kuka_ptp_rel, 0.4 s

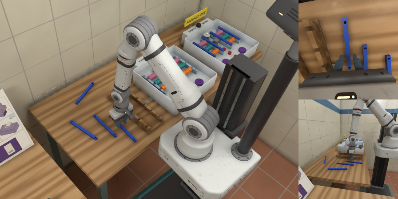R joints 74 41 131 -1 8 17, 165 -362 33, -1 1 -100, 100 2 -1, 30. Torso joints 553. Base. Camera 712 370 1255, -47 -47 -75, -76 65 7

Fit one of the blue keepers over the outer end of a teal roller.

PTP_REL {A1 -0.04, A2 2.80, A3 -0.57, A4 -0.64, A5 -2.25, A6 0.69}
